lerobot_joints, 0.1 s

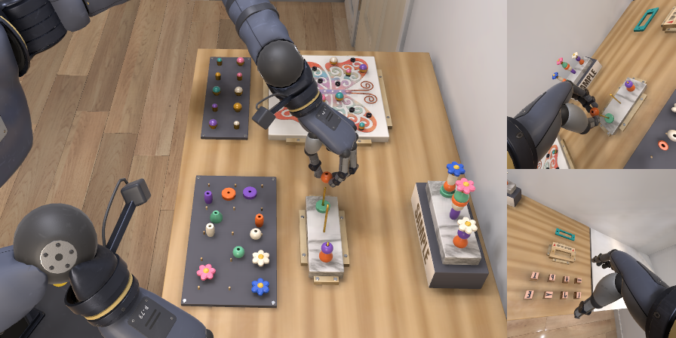R joints 96 45 -75 102 -113 87 -125, 588 -185 243, 0 0 -100, 100 0 0, 96, tips 15 -12 123, 21 106 124, 4 106 125, -13 107 122, -28 104 102. L joints 109 56 -118 101 68 -51 54, 606 282 107, 0 0 -100, -100 3 0, 13, tips 15 -32 124, 23 -61 125, 6 -59 125, -10 -42 56, -22 -42 51. Torso joints 621. Camera 782 -426 890, -28 62 -73, 91 41 0
{"right_j1.pos": 95.8, "right_j2.pos": 44.9, "right_j3.pos": -75.4, "right_j4.pos": 102.4, "right_j5.pos": -112.9, "right_j6.pos": 86.8, "right_j7.pos": -124.7, "right_grip.pos": 100, "right_thumb_x.pos": 15.0, "right_thumb_y.pos": -12.0, "right_thumb_z.pos": 123.1, "right_index_x.pos": 21.1, "right_index_y.pos": 105.6, "right_index_z.pos": 124.2, "right_middle_x.pos": 4.0, "right_middle_y.pos": 106.3, "right_middle_z.pos": 125.3, "right_ring_x.pos": -12.5, "right_ring_y.pos": 106.7, "right_ring_z.pos": 121.6, "right_little_x.pos": -28.2, "right_little_y.pos": 104.4, "right_little_z.pos": 102.2, "left_j1.pos": 109.1, "left_j2.pos": 55.6, "left_j3.pos": -117.6, "left_j4.pos": 101.0, "left_j5.pos": 68.4, "left_j6.pos": -50.8, "left_j7.pos": 53.9, "left_grip.pos": 13, "left_thumb_x.pos": 15.2, "left_thumb_y.pos": -32.0, "left_thumb_z.pos": 124.3, "left_index_x.pos": 23.4, "left_index_y.pos": -60.7, "left_index_z.pos": 125.1, "left_middle_x.pos": 6.2, "left_middle_y.pos": -58.7, "left_middle_z.pos": 125.4, "left_ring_x.pos": -10.3, "left_ring_y.pos": -42.0, "left_ring_z.pos": 56.2, "left_little_x.pos": -22.0, "left_little_y.pos": -41.9, "left_little_z.pos": 50.8, "t1.pos": 621.2}

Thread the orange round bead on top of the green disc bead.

{"right_j1.pos": 95.7, "right_j2.pos": 44.9, "right_j3.pos": -75.4, "right_j4.pos": 102.3, "right_j5.pos": -112.9, "right_j6.pos": 86.8, "right_j7.pos": -124.8, "right_grip.pos": 100, "right_thumb_x.pos": 14.9, "right_thumb_y.pos": -12.0, "right_thumb_z.pos": 123.1, "right_index_x.pos": 21.1, "right_index_y.pos": 105.6, "right_index_z.pos": 124.3, "right_middle_x.pos": 3.9, "right_middle_y.pos": 106.3, "right_middle_z.pos": 125.3, "right_ring_x.pos": -12.6, "right_ring_y.pos": 106.7, "right_ring_z.pos": 121.6, "right_little_x.pos": -28.2, "right_little_y.pos": 104.3, "right_little_z.pos": 102.2, "left_j1.pos": 108.7, "left_j2.pos": 53.9, "left_j3.pos": -117.6, "left_j4.pos": 98.1, "left_j5.pos": 73.2, "left_j6.pos": -52.2, "left_j7.pos": 50.2, "left_grip.pos": 0, "left_thumb_x.pos": 15.5, "left_thumb_y.pos": -43.3, "left_thumb_z.pos": 121.0, "left_index_x.pos": 22.6, "left_index_y.pos": -56.1, "left_index_z.pos": 123.6, "left_middle_x.pos": 6.0, "left_middle_y.pos": -53.3, "left_middle_z.pos": 123.2, "left_ring_x.pos": -10.5, "left_ring_y.pos": -42.2, "left_ring_z.pos": 56.1, "left_little_x.pos": -21.4, "left_little_y.pos": -41.5, "left_little_z.pos": 51.0, "t1.pos": 621.2}
